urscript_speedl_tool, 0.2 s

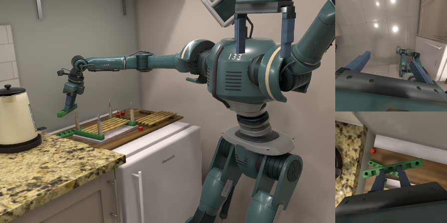R -465 395 1562, -34 94 6, 18 0 98, 33. L 192 81 741, 0 100 0, -56 0 83, 110. Base. Camera 535, -1 27 96, 100 4 0

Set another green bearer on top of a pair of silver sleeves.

speedl(in_tool([-0.034, -0.046, -0.110, 0.23, 0.00, -0.64]), a=5) # right
rq_move(192) # right
speedl(in_tool([0.000, 0.000, 0.000, 0.00, 0.00, 0.00]), a=5) # left
rq_move(0) # left
set_base([0.000, 0.000, 0.00])
